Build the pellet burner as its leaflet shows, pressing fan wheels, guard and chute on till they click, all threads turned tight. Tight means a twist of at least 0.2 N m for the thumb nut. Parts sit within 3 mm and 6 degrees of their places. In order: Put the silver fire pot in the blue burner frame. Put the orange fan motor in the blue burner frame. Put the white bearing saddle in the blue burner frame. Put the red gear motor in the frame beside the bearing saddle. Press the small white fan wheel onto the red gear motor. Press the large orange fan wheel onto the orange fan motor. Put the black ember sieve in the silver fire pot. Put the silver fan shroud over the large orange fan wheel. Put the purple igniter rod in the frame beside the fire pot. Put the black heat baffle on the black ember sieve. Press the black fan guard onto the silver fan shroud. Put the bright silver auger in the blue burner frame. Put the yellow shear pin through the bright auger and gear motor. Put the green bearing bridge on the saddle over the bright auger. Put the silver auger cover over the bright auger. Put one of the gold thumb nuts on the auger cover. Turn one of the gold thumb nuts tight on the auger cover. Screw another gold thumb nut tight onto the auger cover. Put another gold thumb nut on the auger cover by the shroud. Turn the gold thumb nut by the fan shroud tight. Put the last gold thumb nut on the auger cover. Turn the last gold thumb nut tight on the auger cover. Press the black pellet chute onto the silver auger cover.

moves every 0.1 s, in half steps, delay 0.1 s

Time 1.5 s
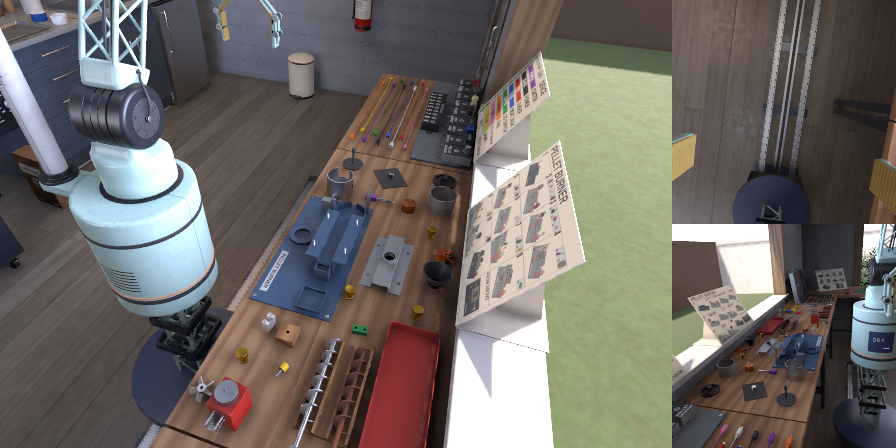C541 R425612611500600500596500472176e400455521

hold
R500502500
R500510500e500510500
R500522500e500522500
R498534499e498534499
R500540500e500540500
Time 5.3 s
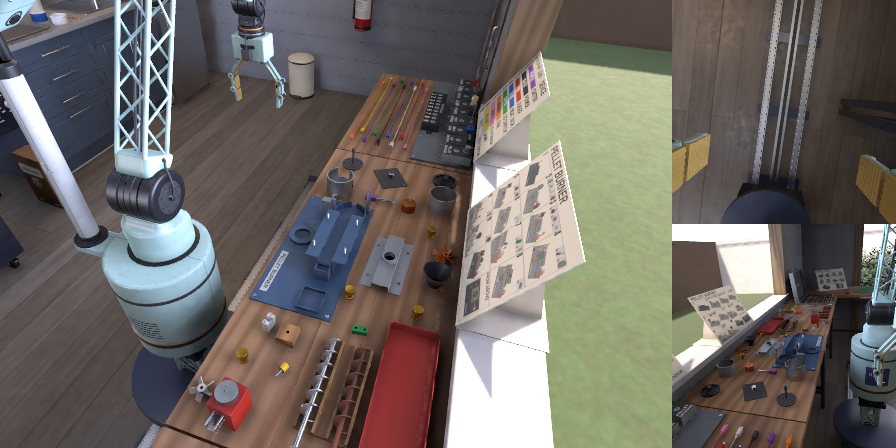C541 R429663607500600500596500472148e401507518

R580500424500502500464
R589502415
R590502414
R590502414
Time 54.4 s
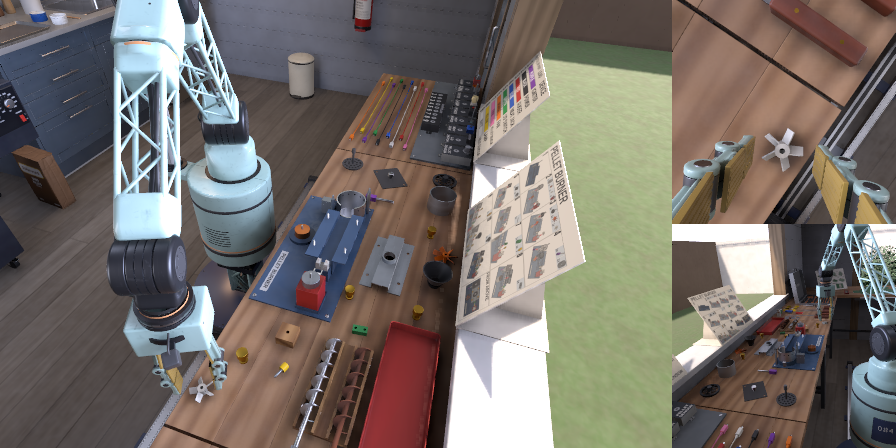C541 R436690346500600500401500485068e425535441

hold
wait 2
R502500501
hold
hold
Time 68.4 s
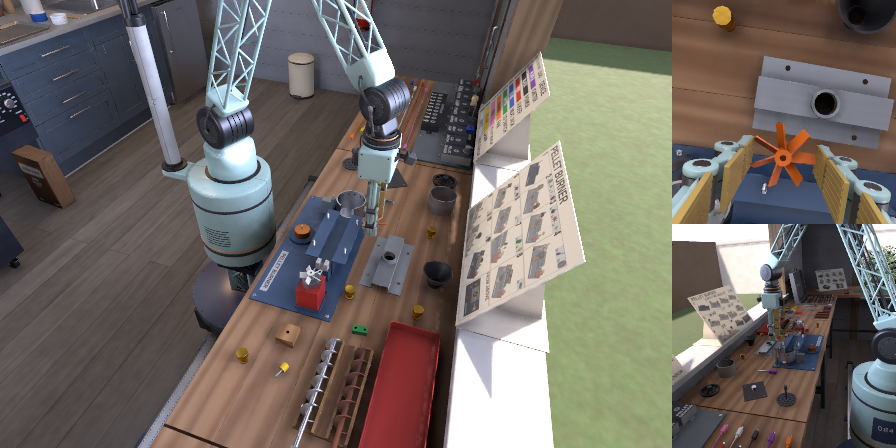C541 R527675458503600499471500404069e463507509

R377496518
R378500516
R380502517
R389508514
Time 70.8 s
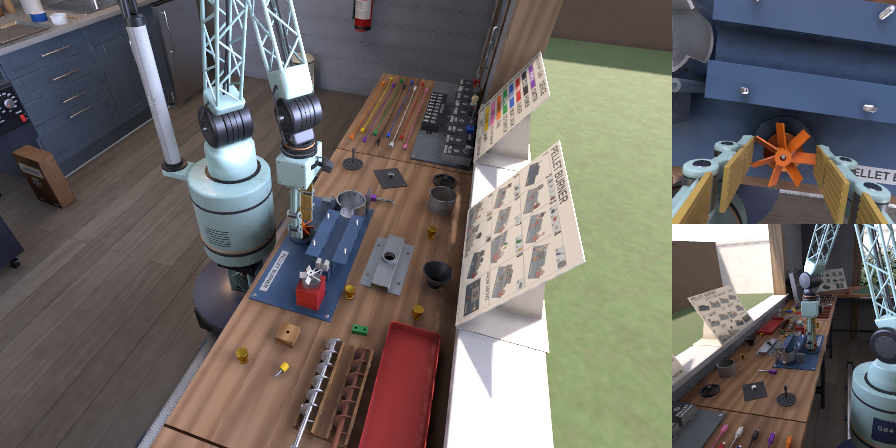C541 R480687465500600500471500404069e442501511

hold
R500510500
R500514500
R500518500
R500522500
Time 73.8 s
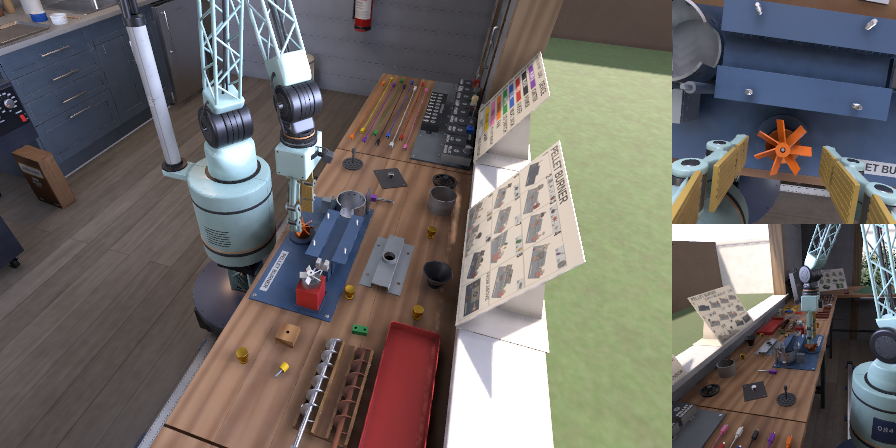C541 R480679465500600500471500404082e436498519

R500488500
hold
hold
hold
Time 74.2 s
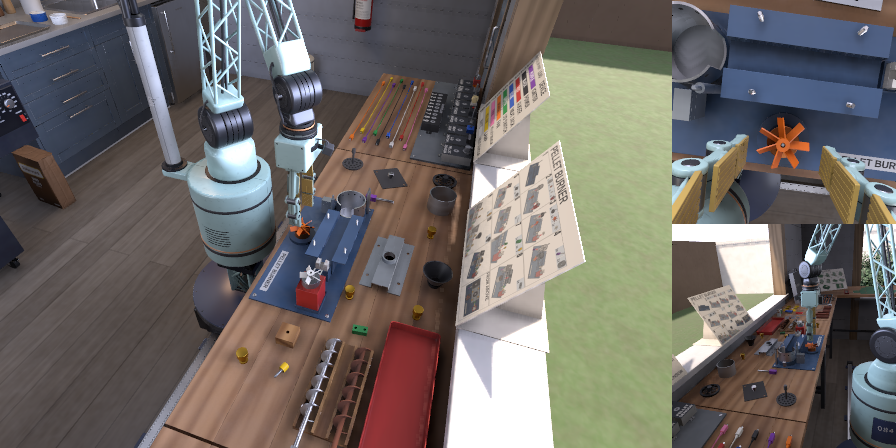C541 R480675465500600500471500404082e434497522

B502500500
B509500500
B520500500
B532500500
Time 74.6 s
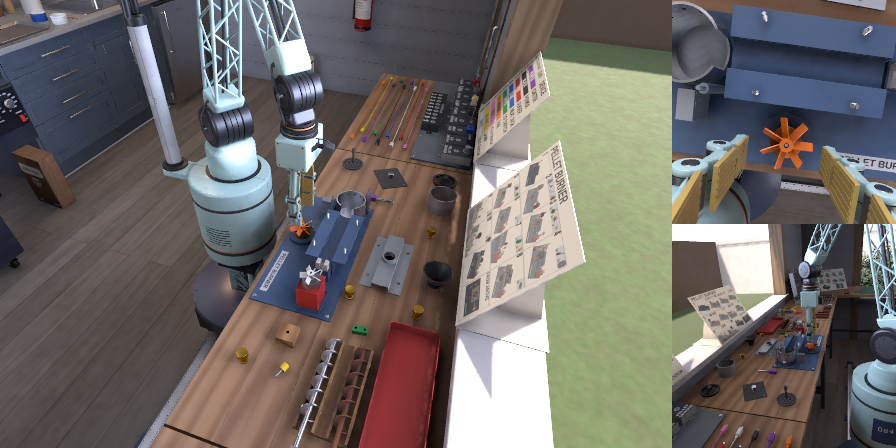C541 R480675467500600501471501404082e434497523

B543500500
B551500500
B557500500
B561499500
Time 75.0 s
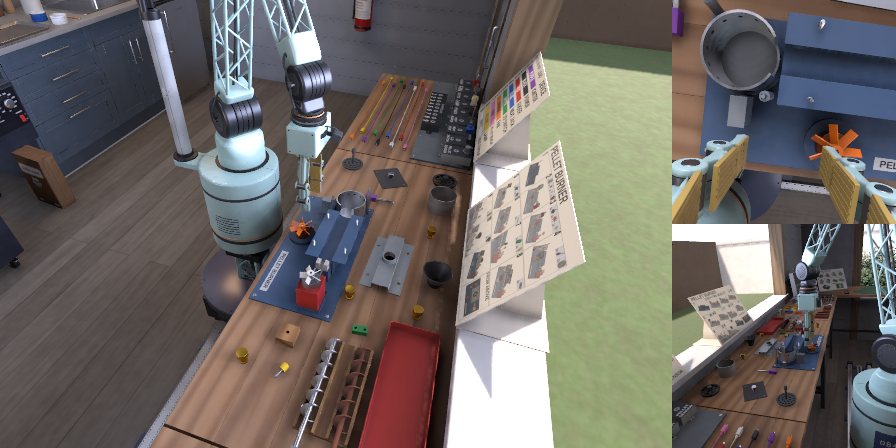C541 R486675485500600500471500404082e439497538

B564499500
B565500500
B564500499
B561500499
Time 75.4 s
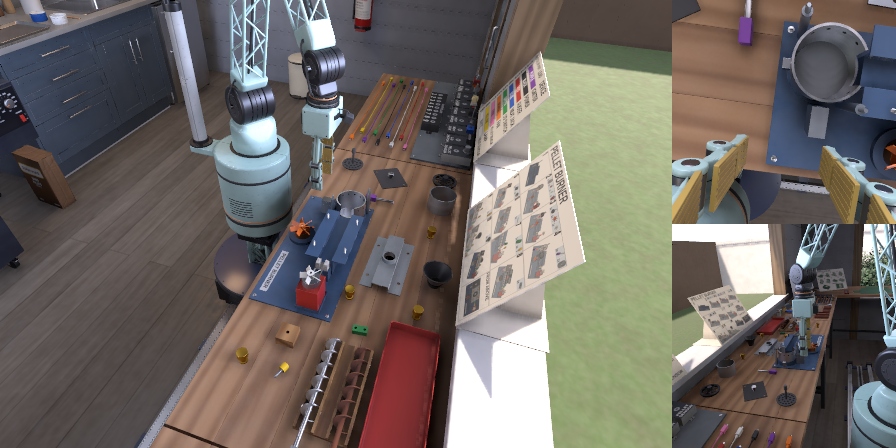C541 R494675511500600500471500404082e447497564

B555500500
B548500500
B539500500
B529500500
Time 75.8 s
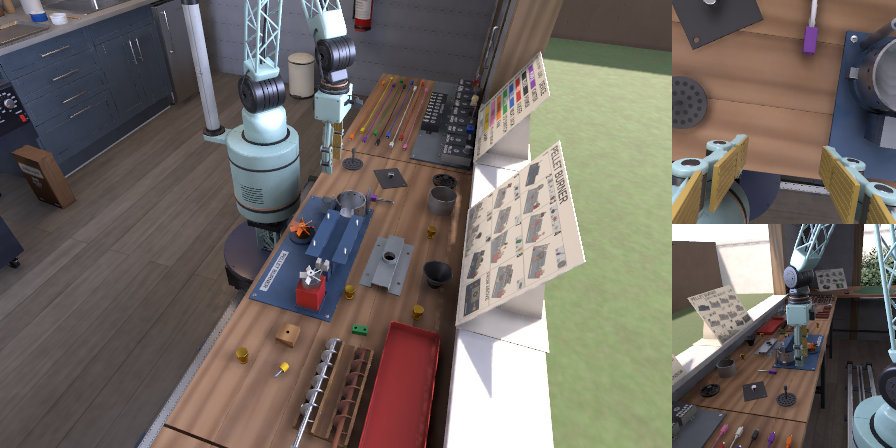C541 R500675532500600500471500404082e454497586

B518500500
B508500500
hold
hold
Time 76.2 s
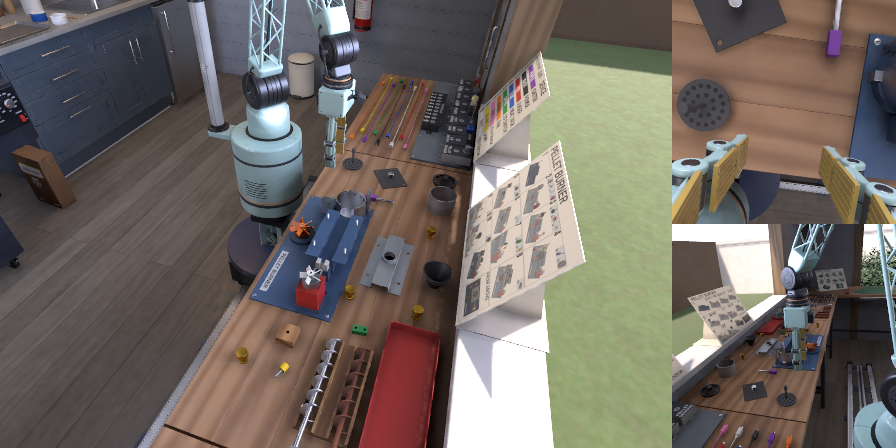C541 R502675538500600500471499404082e456497595

hold
hold
R504488508500500500460
R511480519500500500460
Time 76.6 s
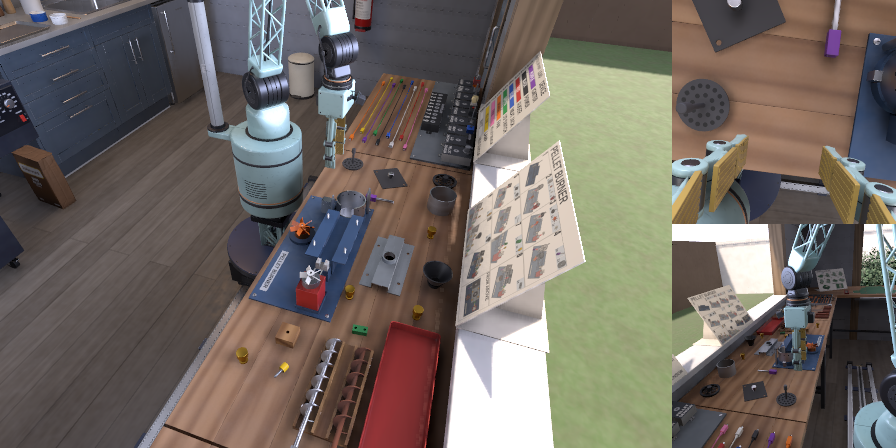C541 R502675538500600500471500404082e456497594

R524484540500500500460
R537500559
R547510580503500499460
R550514590501500498469
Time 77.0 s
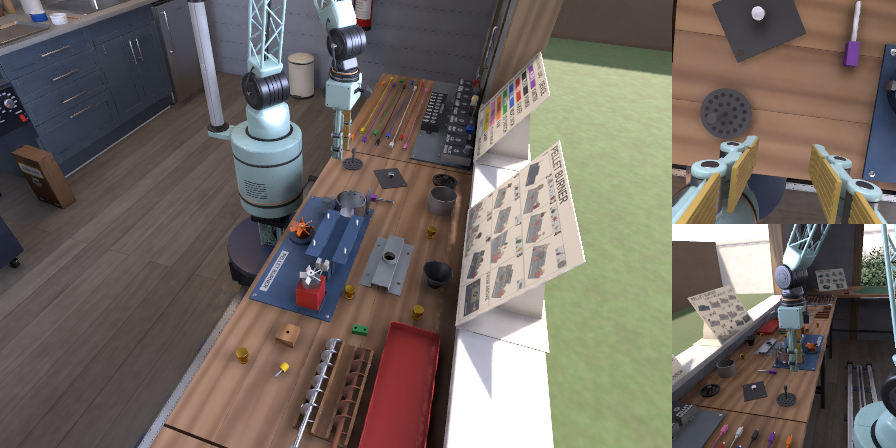C541 R508673548499600499470499405052e455496600

R548514583
R541512571
R529512551
R521514533
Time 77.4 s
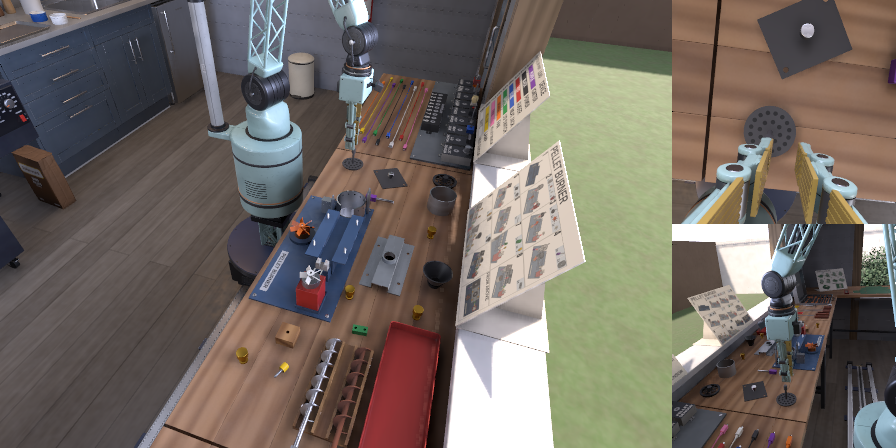C541 R517675564498600497470497405028e459496605

R510510517
R504504505507502497500
hold
hold
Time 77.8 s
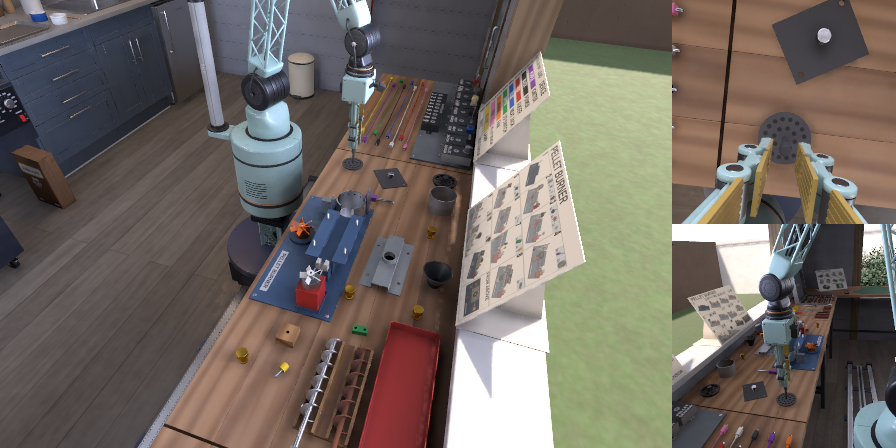C541 R519677567499600499470499405028e462496605

R500516500
R501532498
R502540497
R498530499
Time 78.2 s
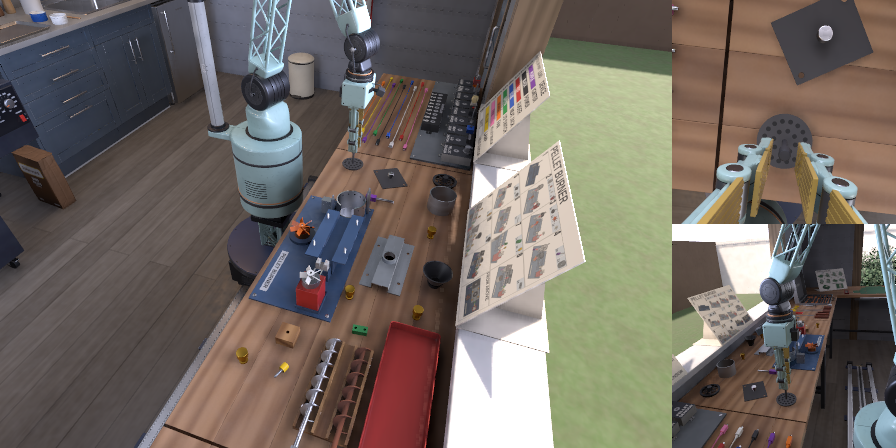C541 R520681566500600500469500405028e465497602

R499516502
hold
R500500500
R501500498
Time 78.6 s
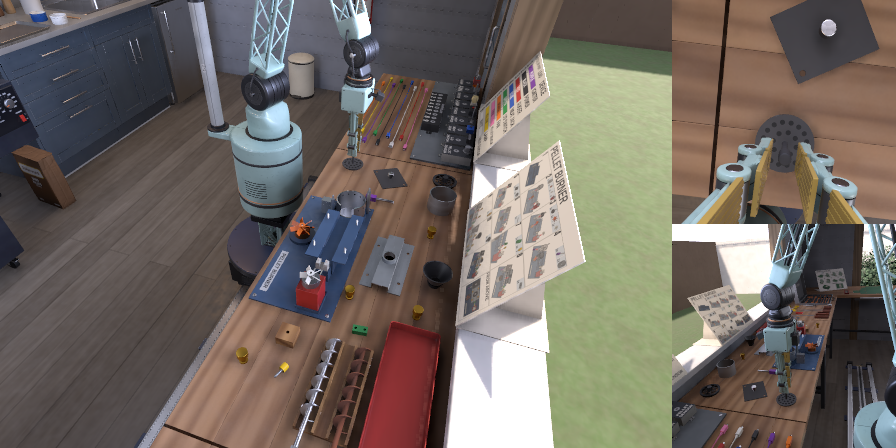C541 R519684566500600500470500405028e468498600

hold
hold
R500500500500500500472
hold
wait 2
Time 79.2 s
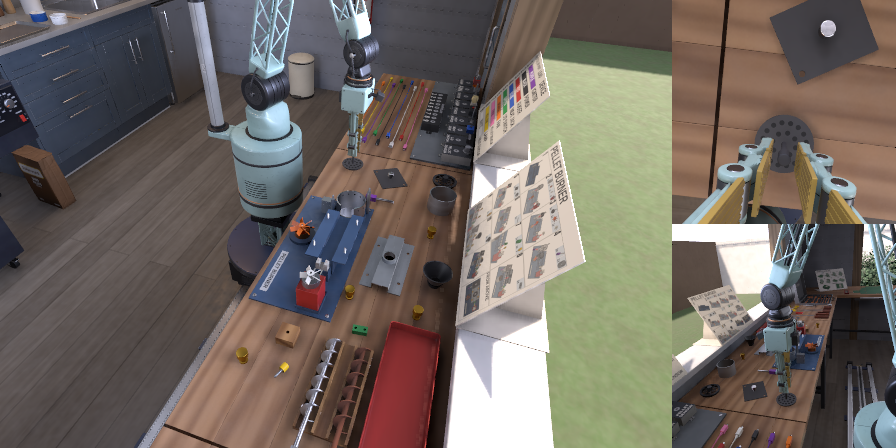C541 R519684566500600500470500405022e468498600

hold
hold
R501492496
R500478490
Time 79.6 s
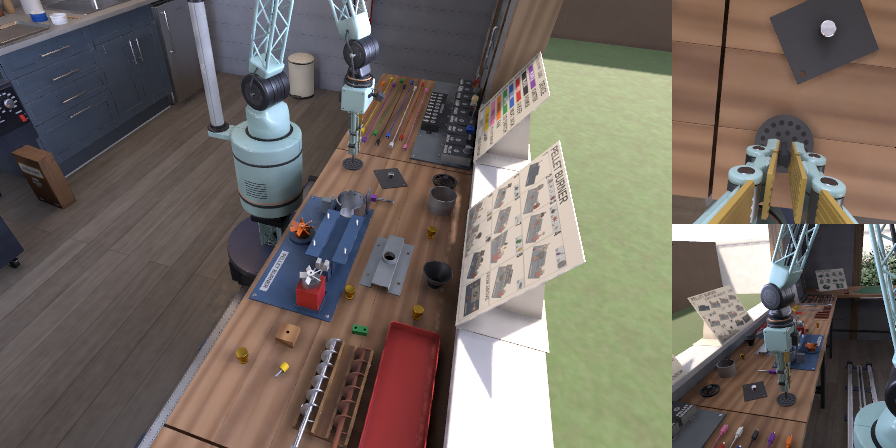C541 R519684566500600500470500405013e468498600

R497466472
R497462447
R496462420500500500500
R498460400
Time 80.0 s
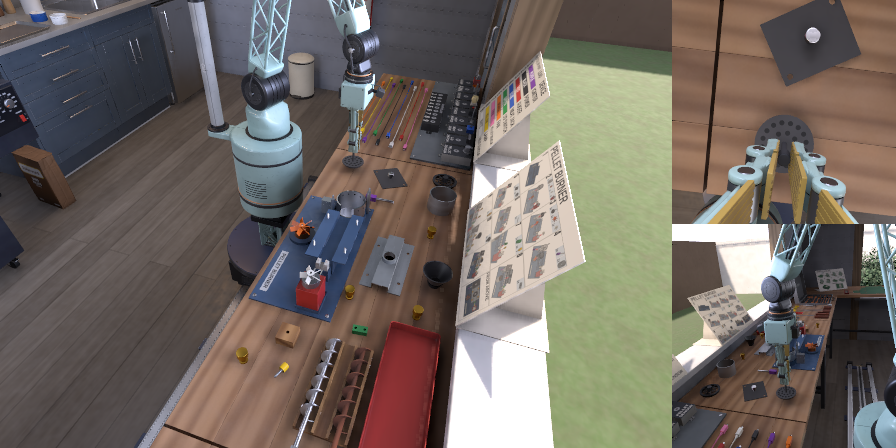C541 R519678560501600501470501405013e464497600

R497458387
R496458381496498502500
R495458383
R495458386
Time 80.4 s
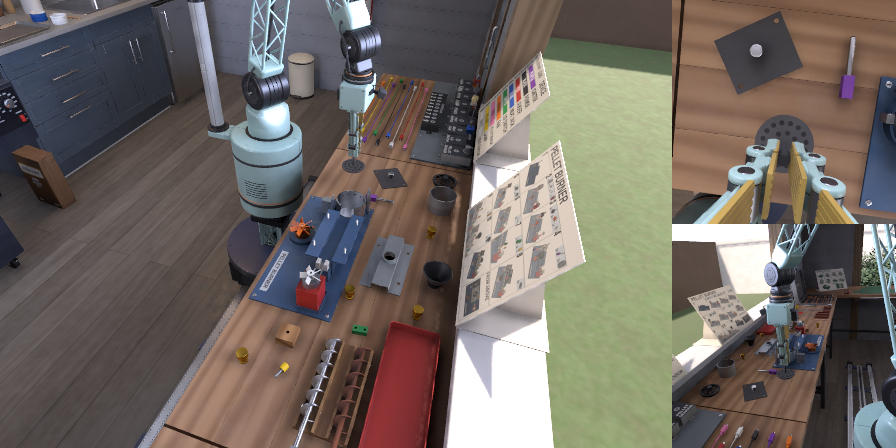C541 R518669538501600503470503405013e461498594

R495458386493500503500
R496458384
R496462391
R497466401
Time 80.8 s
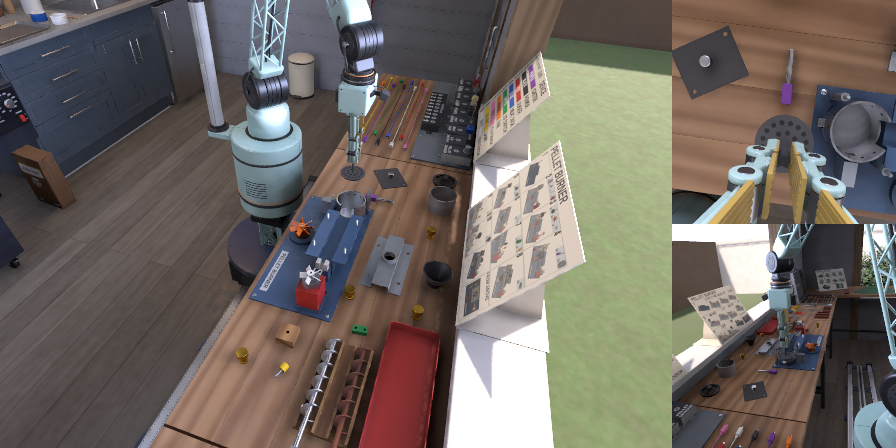C541 R517660514501600503471503404013e462500585

R497478416494500501500
R498492431
R498514446
R498534460
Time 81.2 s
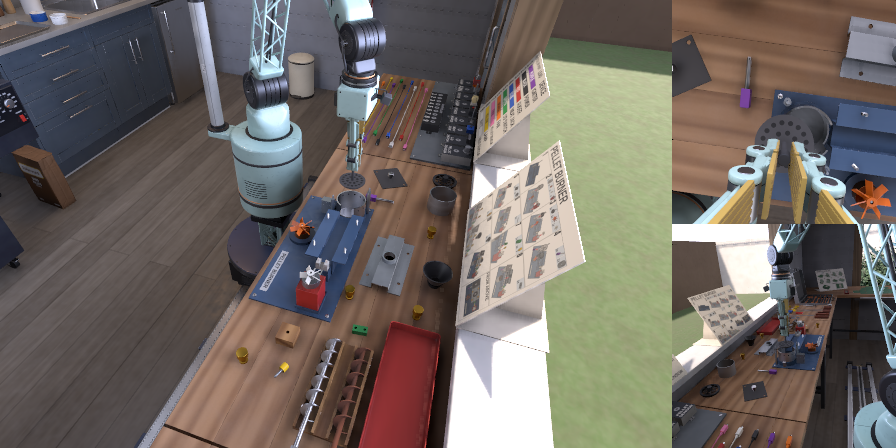C541 R516655497501600502471502404013e463503576

R499542473
R500538486
R501524496
R501510498
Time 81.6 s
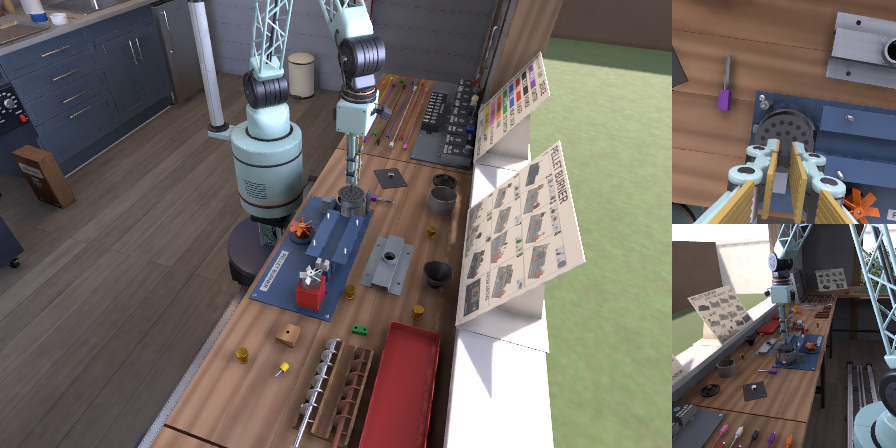C541 R515663490500600501471501404013e466506569

hold
hold
hold
R500502500
R500504500
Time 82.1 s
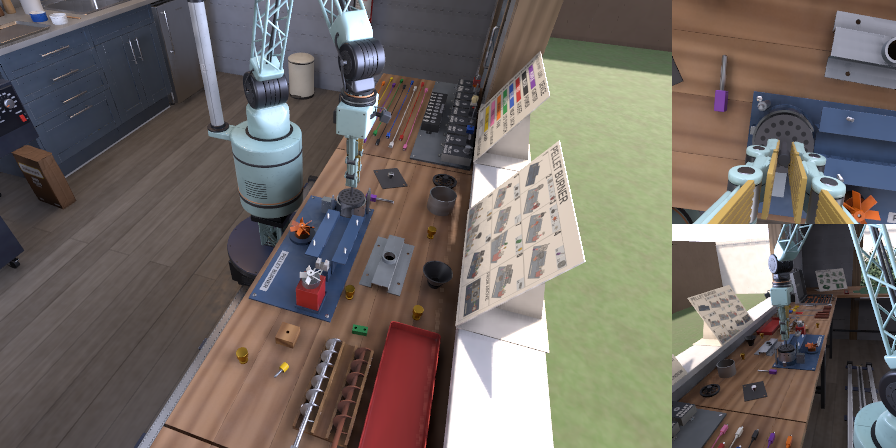C541 R516664490500600500471500404013e467506569

R500508500
R500508500
hold
hold
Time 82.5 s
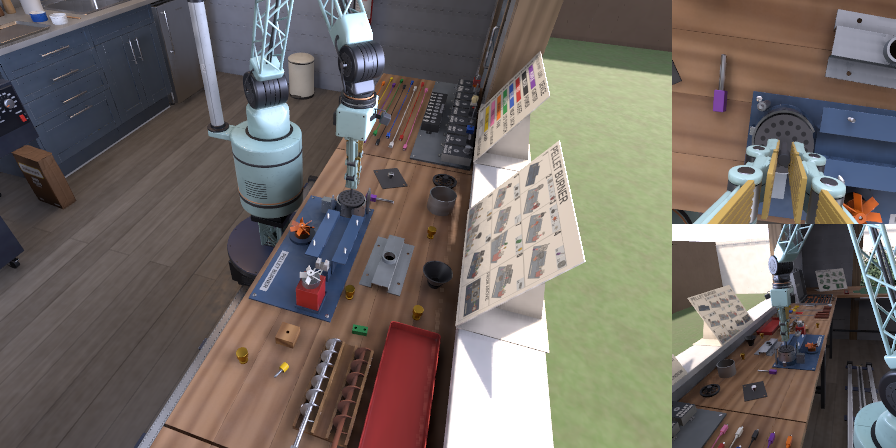C541 R516666490500600500471500404013e467506568

hold
R500510500
R500522500
R500532500
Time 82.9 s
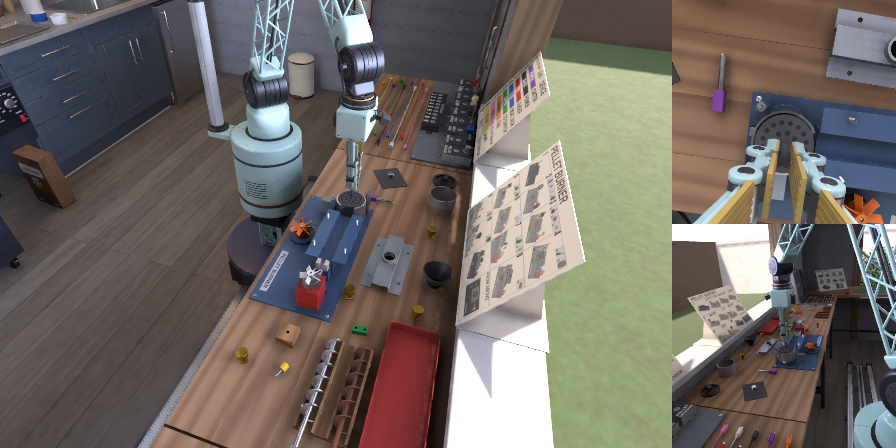C541 R516667490500600500471500404013e468507567

R499534502
R500538500
R500538500
R500534500
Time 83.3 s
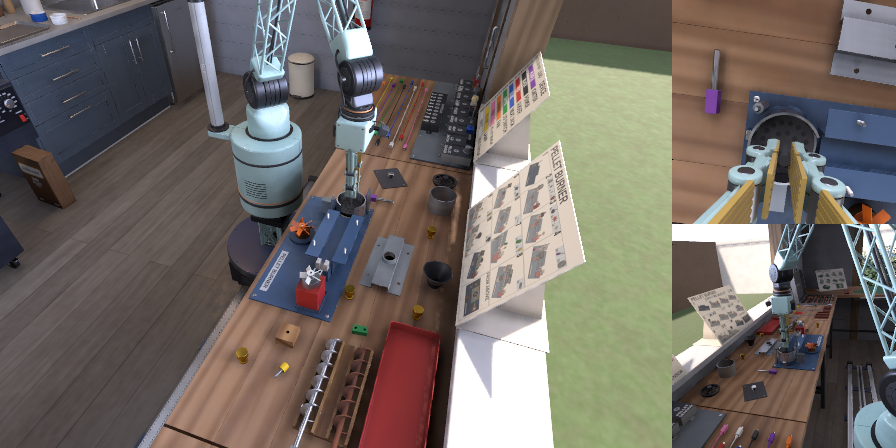C541 R516675490500600500471500404013e470509563

R500530500
R500524500
R500518500
hold
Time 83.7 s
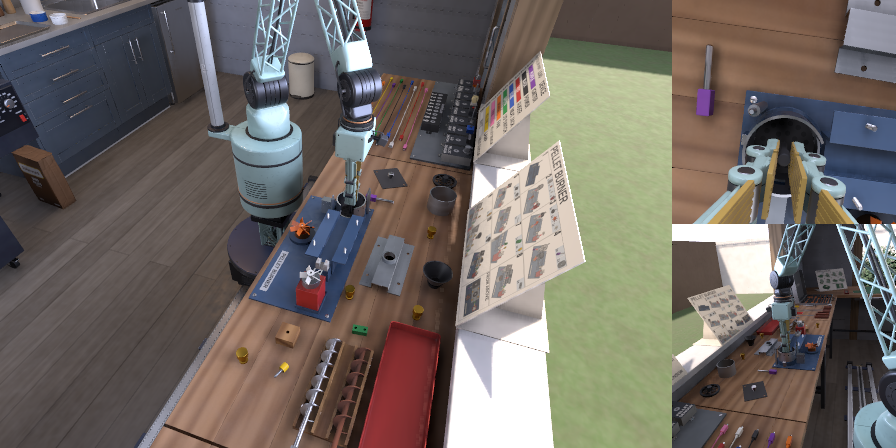C541 R516682490500600501471501404013e473511559

R500502500
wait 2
R500504500500498500512
hold
R500504500500500500500
hold
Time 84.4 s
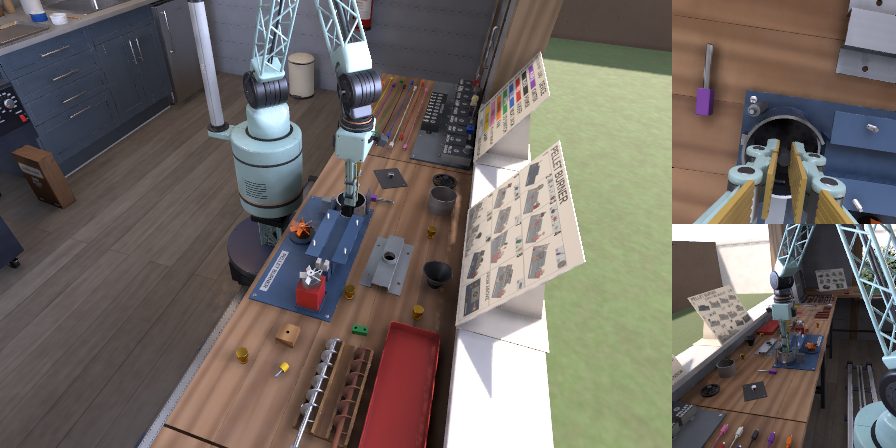C541 R516682490500600500472500404014e473511559

hold
hold
R500488500
R500472500
R506452502
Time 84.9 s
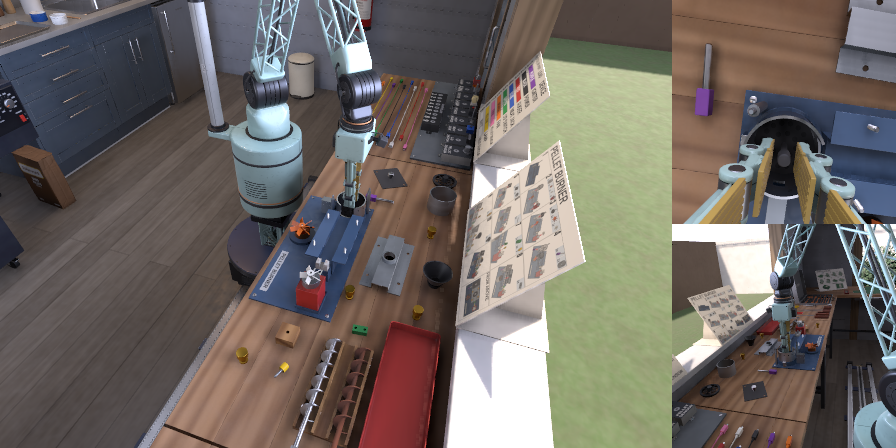C541 R516682490500600500471500404025e473511559

R517440504
R530442509
R545456511
R566476516
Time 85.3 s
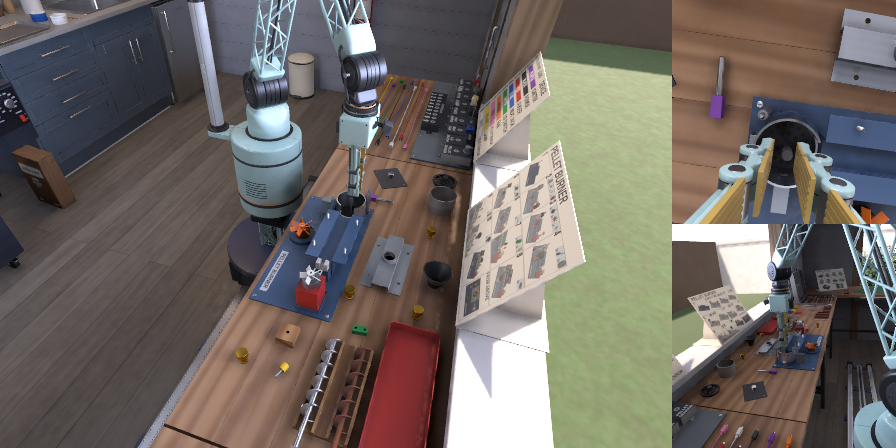C541 R519670491500600500471500404025e470508566

R589492522
R606506526
R615516527501502498500
R618522529
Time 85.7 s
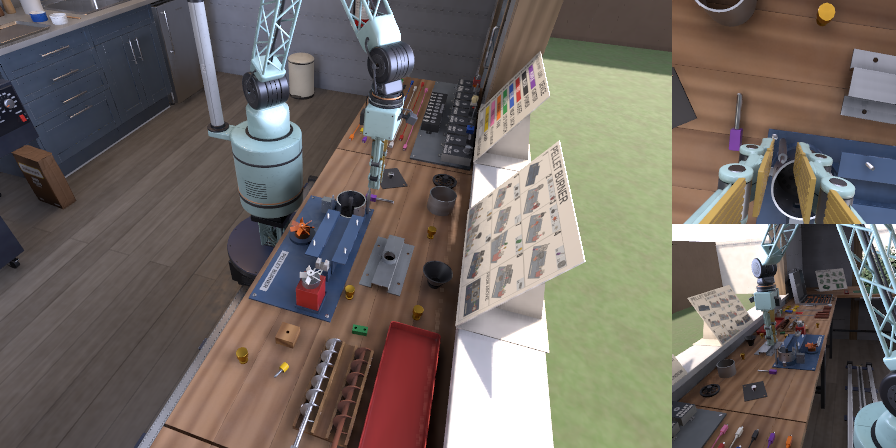C541 R536667495499600500471500404025e478509567

R618526529
R618526529
R618528529
R611526529
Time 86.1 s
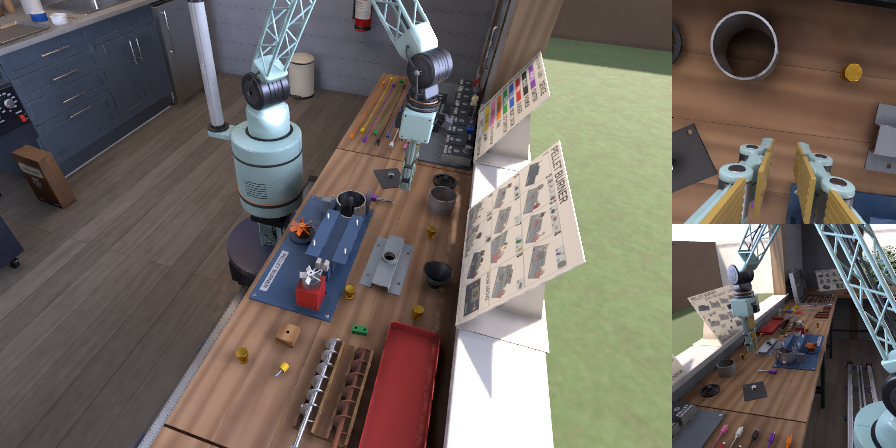C541 R560672500498600500470499404025e494516565

R603524526
R589520522
R573520518
R554518513
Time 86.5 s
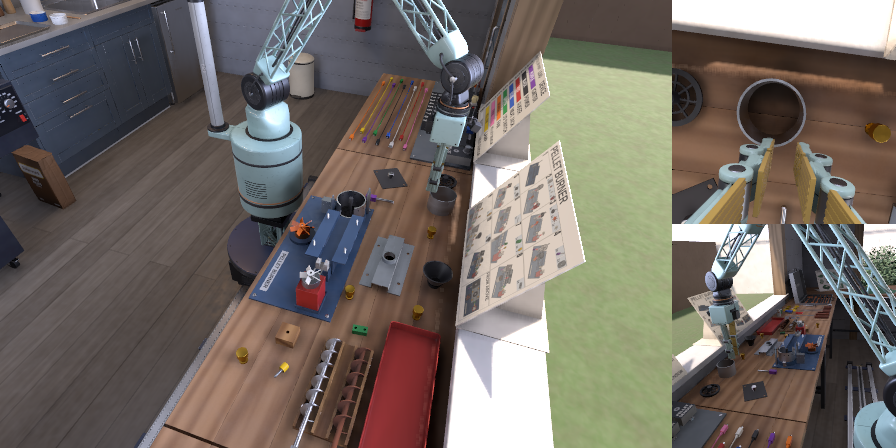C541 R582677506498600500470500404025e508523565

R539516510
R523512506501502496500
R508508503
hold
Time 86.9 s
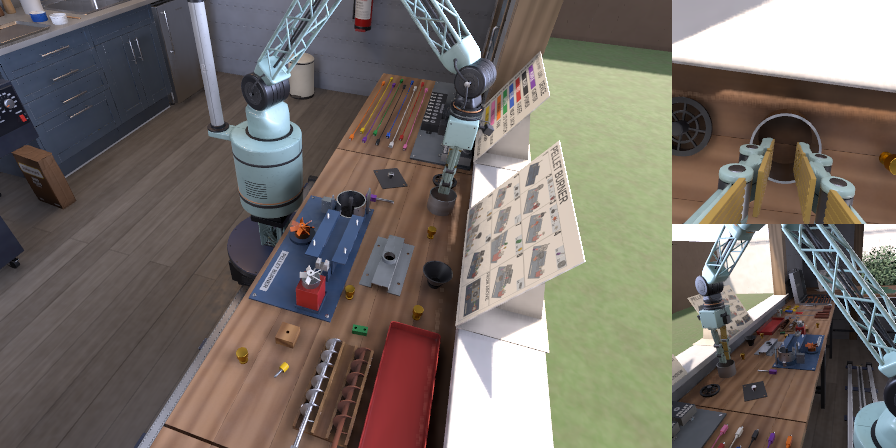C541 R591680508499600500470500405025e514527564

hold
hold
R500500500500500500540
R500500500500500500540
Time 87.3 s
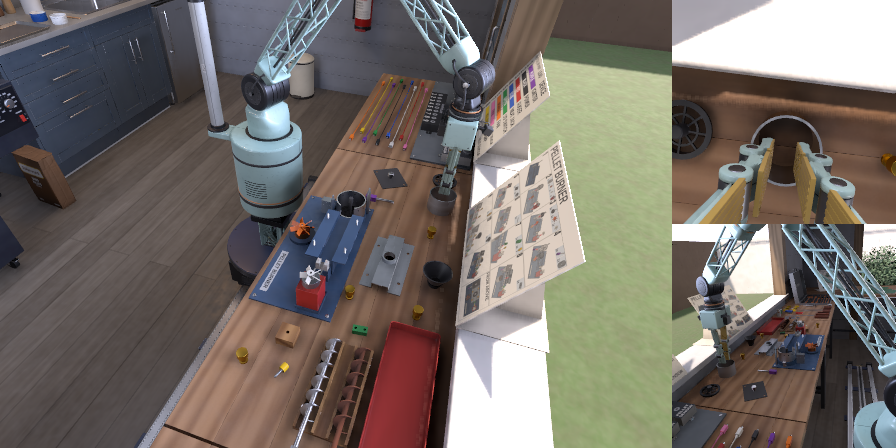C541 R591680508500600500470500405025e513527564

R500500500500500500540
R500500500500500500540
R500500500500500500540
R500500500500500500538
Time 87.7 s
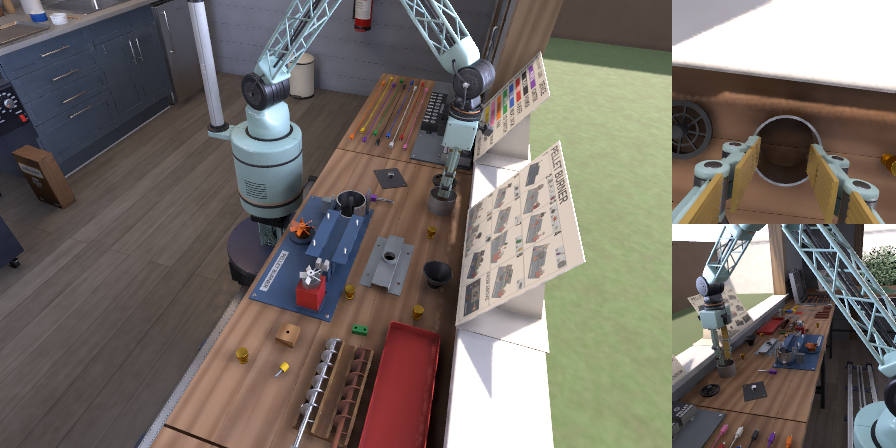C541 R591680508500600500470500405062e513527564

hold
hold
hold
hold
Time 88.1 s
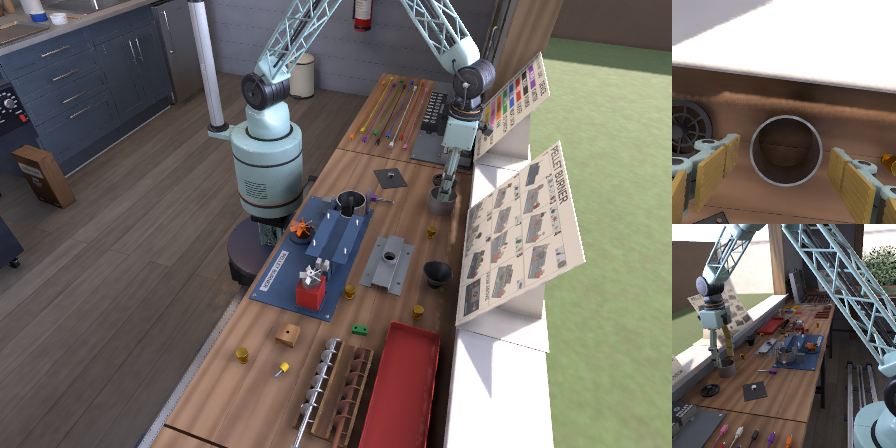C541 R591680508500600500470500405100e513527564

R501510498
R499526497
R498538496
R499538497
R501524498
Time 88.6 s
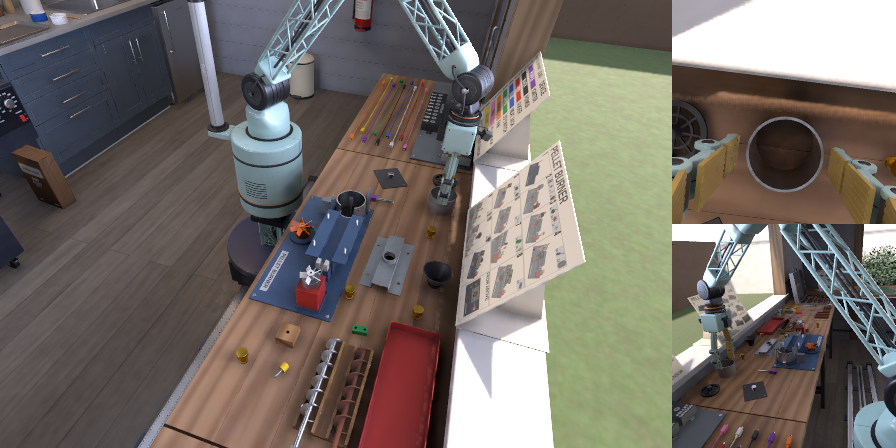C541 R591685507500600501470500405100e515528563

R500512500
hold
hold
hold
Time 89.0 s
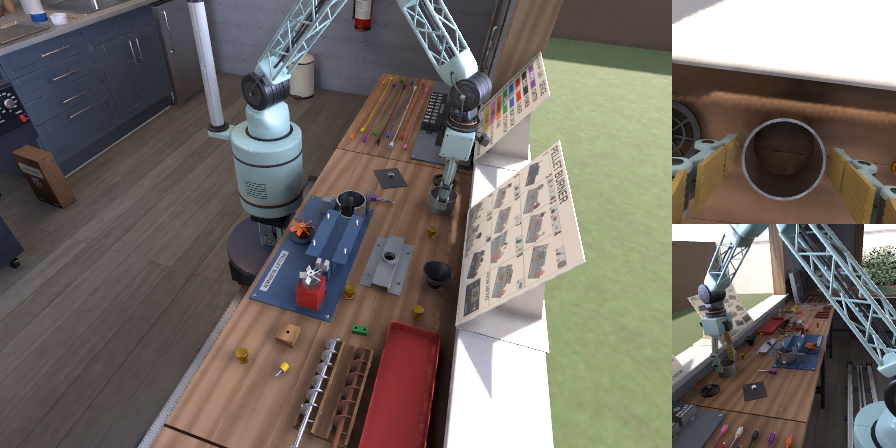C541 R591688507500600500470500405100e516530562

R500500500500500500460
R500500500500500500460
R500500500500500500460
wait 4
R500500500500500500460
R500500500500500500490
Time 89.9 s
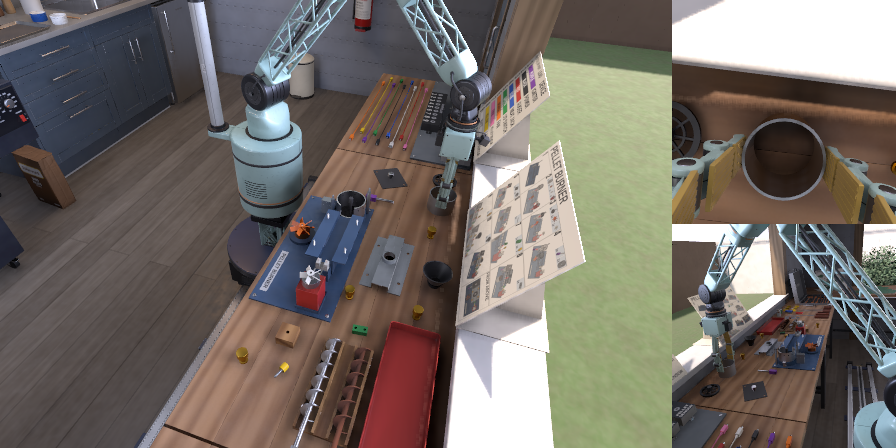C541 R591688507500600500470500405086e516530562

R500500500500500500490
R498492499500500500490
R491476496
R473460489
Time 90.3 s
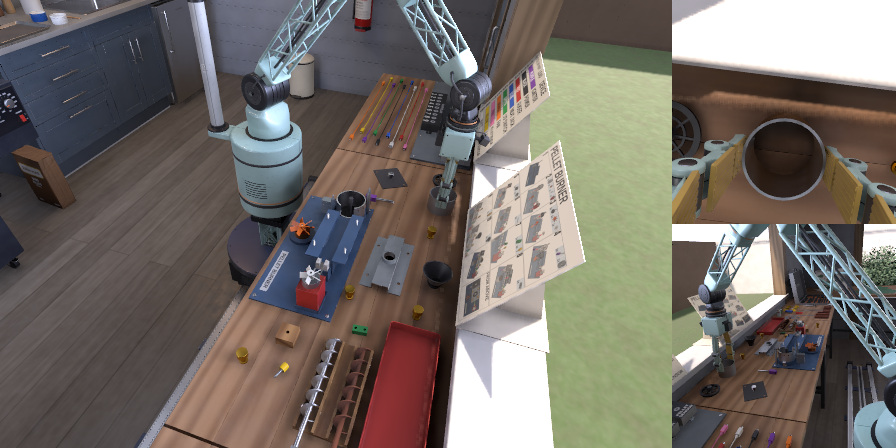C541 R591688507500600500470500405085e516529562

R449452480
R425448471
R404446464
R394442460
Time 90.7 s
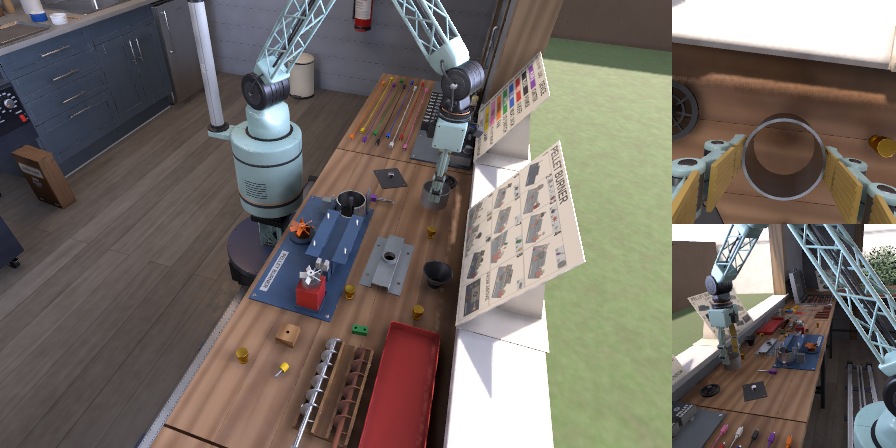C541 R581679503501600500470500405085e506523563

R394440457
R394440457
R395442458
R396448461499498504500
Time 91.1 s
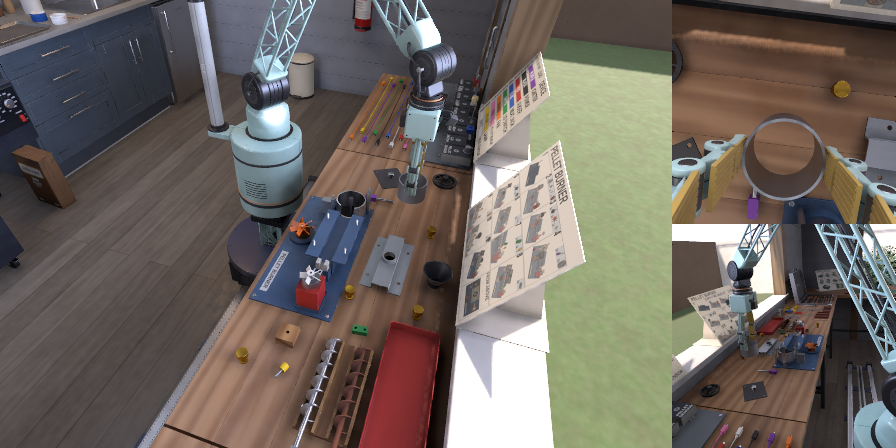C541 R559666495502600500470501405085e489514565

R402460463
R400476459
R392490456
R382498454
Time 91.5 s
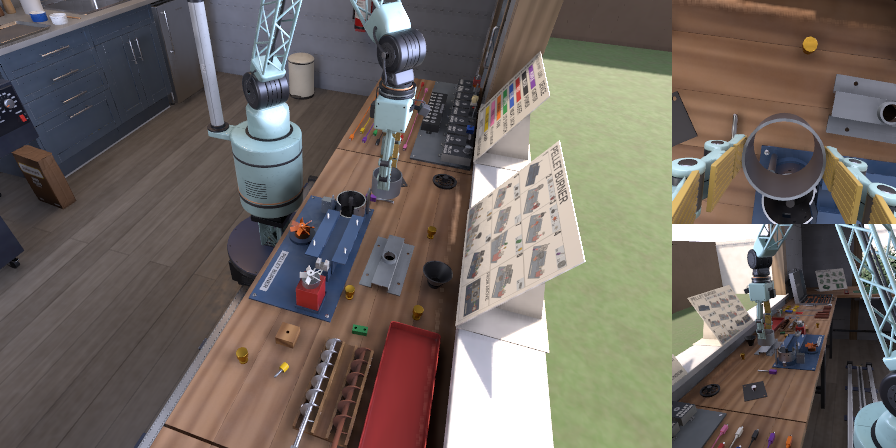C541 R538658487502600500471501404085e476509566

R378500451
R380500453
R384502453
R391506458
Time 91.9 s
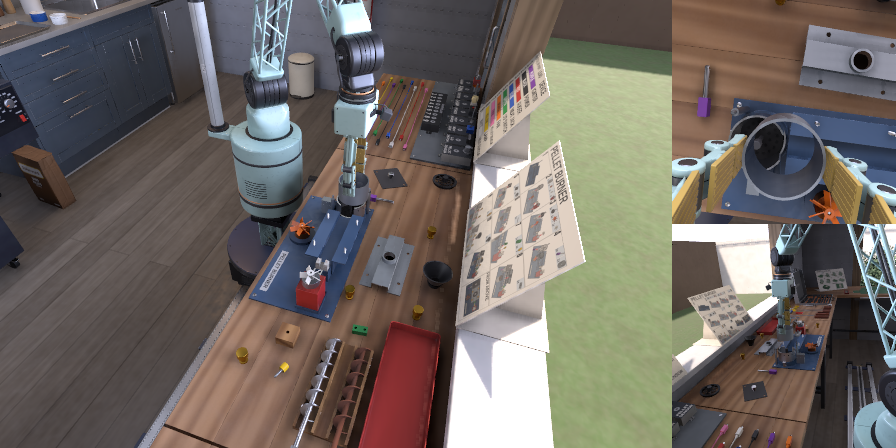C541 R513658478503600501471502404085e464507564

R403516461
R413530465
R419544467
R430556472
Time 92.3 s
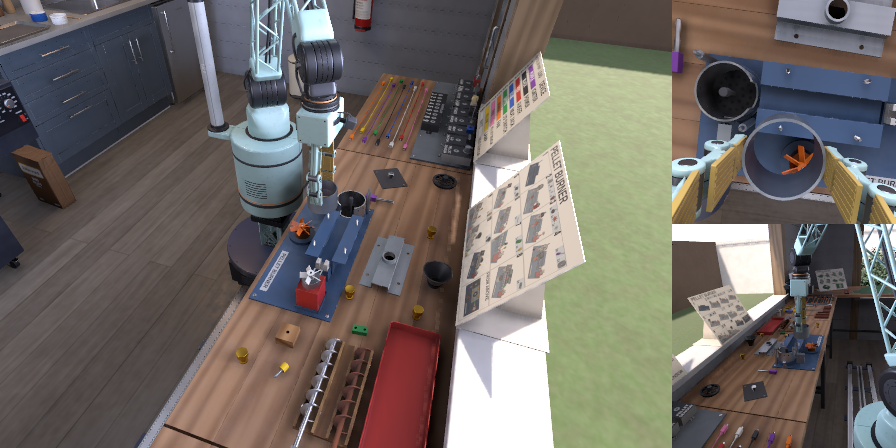C541 R492661470502600501471502404085e457507560

R449560480
R470562487
R487566494
R497562498
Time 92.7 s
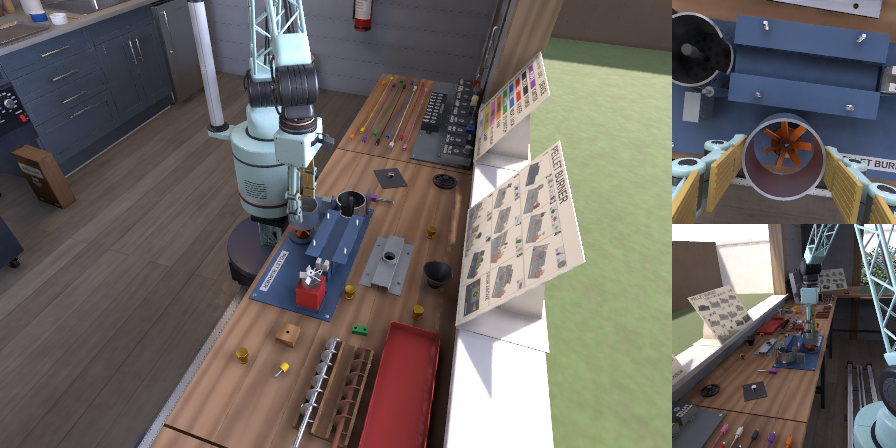C541 R480673466502600501471502404085e454511551

R500548500
R502528501
hold
hold
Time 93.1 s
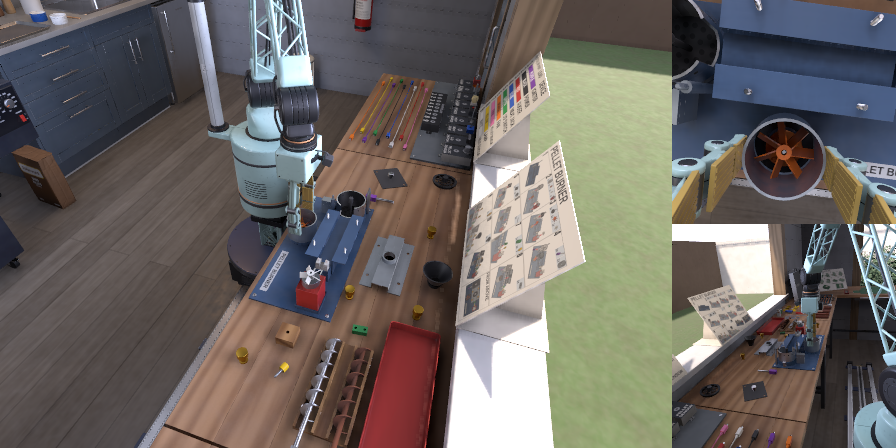C541 R480683465500600500471501404085e456515545

hold
hold
R498502499
R497504501
R497506501
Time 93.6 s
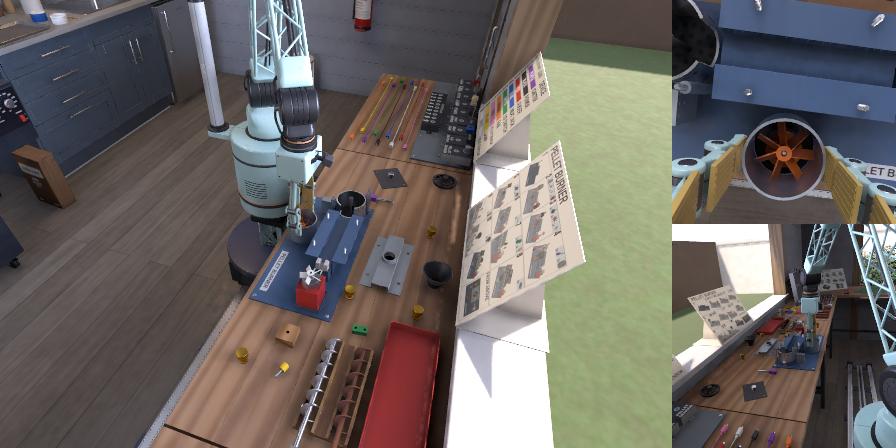C541 R480683465500600500471500404085e456515545

R500506500
hold
R500502500
hold
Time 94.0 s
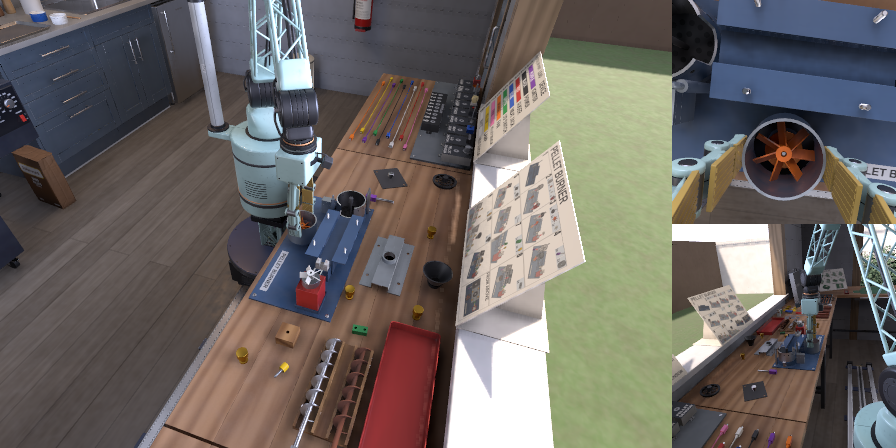C541 R480685465501600500471500404085e456515544

hold
R500504500
R500508500
R500510500
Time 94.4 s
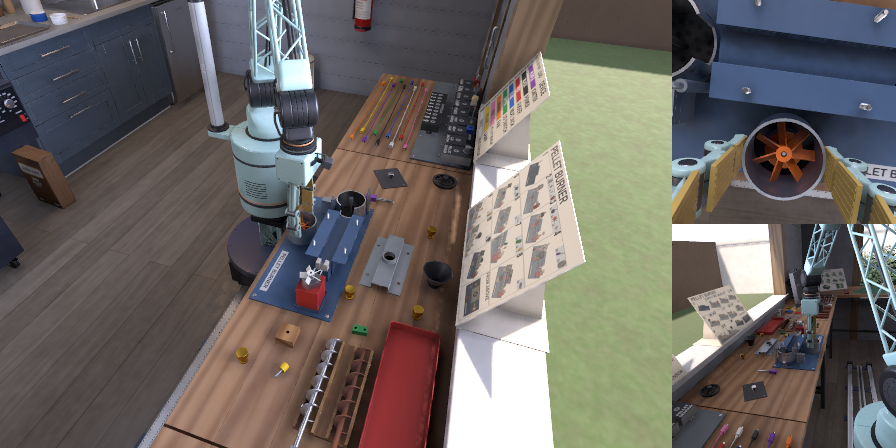C541 R480685465501600500471500404085e456515544

R500508500
hold
hold
R500504500500500500512
hold
